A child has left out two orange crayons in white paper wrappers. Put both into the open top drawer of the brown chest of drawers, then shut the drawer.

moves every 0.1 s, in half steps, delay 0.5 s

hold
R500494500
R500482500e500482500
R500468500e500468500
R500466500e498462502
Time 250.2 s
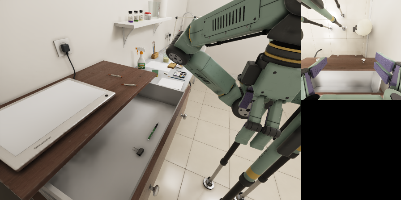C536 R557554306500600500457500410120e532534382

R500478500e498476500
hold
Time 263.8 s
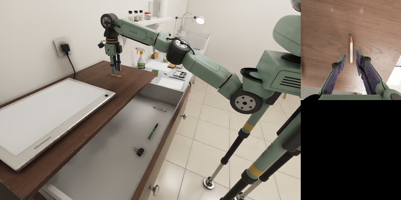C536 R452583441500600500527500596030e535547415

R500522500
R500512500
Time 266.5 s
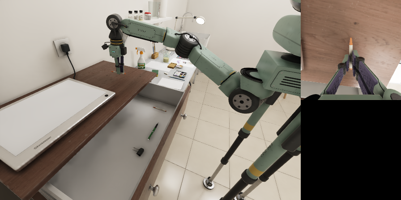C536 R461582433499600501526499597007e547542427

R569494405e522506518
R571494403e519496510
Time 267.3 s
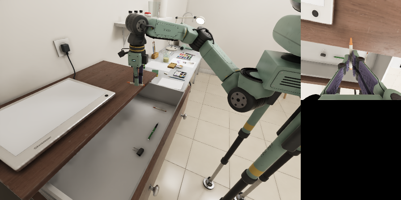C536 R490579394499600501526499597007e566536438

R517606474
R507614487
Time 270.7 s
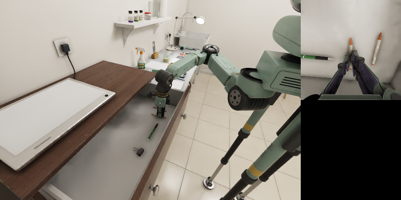C536 R521636401500600500533500594007e591560456

hold
R500488496
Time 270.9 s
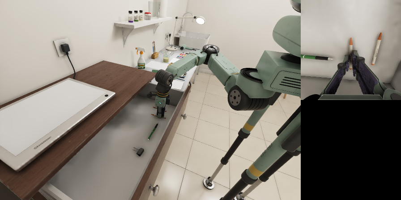C536 R521636401500600500533500594010e591560456

R501466488
R504438479500500502500
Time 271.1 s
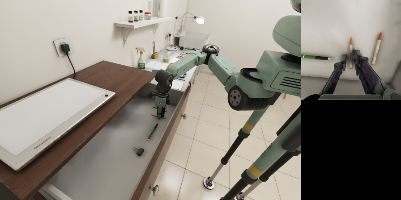C536 R521636401500600500533500594026e591560456

R507414471500500504500
R506400467
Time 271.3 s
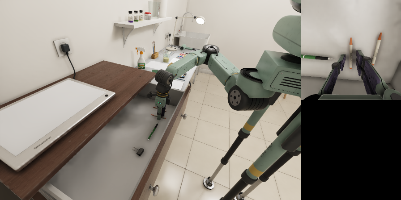C536 R521636401500600500533500594030e591560456

R506394463502500502500
R505390459502500502500e490452483
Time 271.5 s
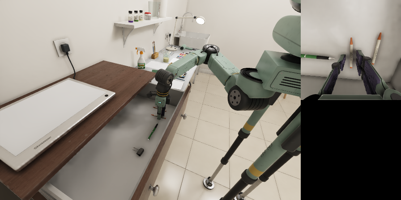C536 R521634400500600500533500594030e591560456

R509390455500500502500e478478488
R512396450500500502500e472482487
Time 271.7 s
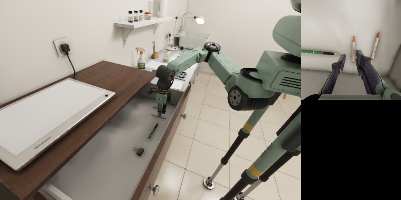C536 R521627398499600500533500594030e591557455

R519404437500500504500e471464479
R527424422502500504500e468452472
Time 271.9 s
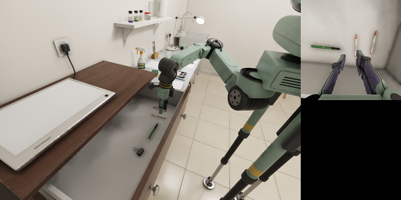C536 R522616395498600501533500594030e592552454

R535442407502500504500e446470472
R541468401502500504500e432482468
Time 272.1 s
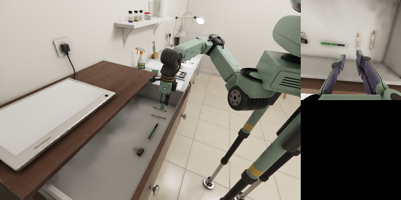C536 R523605390497600502533499594030e591546451

R544486396500500504500e419490463
R548500392500500504500e408494455
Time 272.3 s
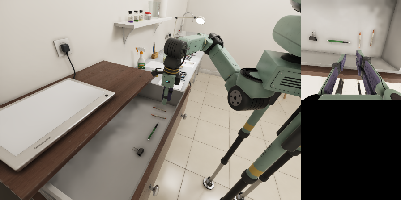C536 R524594385495600502533499594030e588544450

R548506394500500504500e400494441
R539526403e398504436
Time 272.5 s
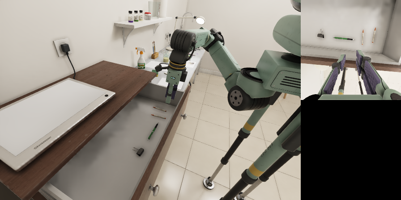C536 R527586376493600503533499594030e585539447

R523556419500500502500e398526440
R505584441500500502500e410546452
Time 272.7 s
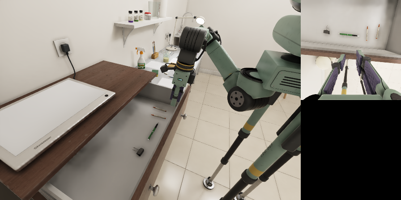C536 R531584366492600505533498594030e579537444

R492596465e438546469
R484586484e466536488
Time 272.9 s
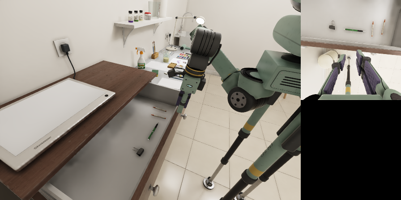C536 R537584355490599505533498594030e569536440

R475568497498500502500
R466544506
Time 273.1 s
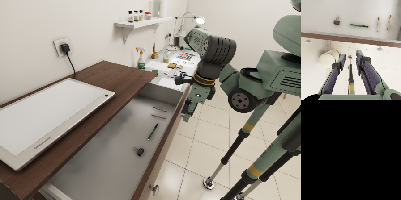C536 R540587345489599506533498594030e559535433

R457520515
R448506522500500502500
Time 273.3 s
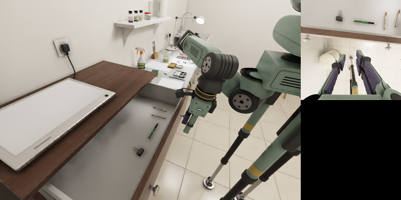C536 R540596340488599507533498594030e549539427

R441500529503500506500
R422500537506500513500
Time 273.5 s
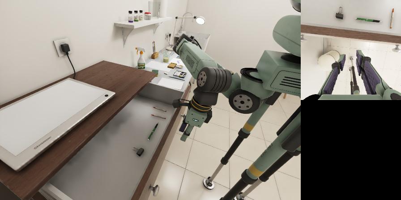C536 R538605339488599507533498594030e545543425

R406500543506500517500e514510518
R401500546508498517500
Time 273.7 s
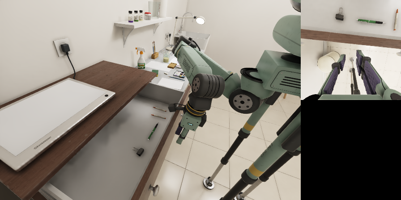C536 R535609340488599506533498594030e545545426

R403498546508498517500
R401498548510500519500
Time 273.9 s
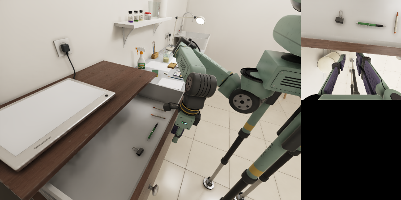C536 R531609342488599506533498594030e545547428

R399496548511500521500
R401494546511498521500
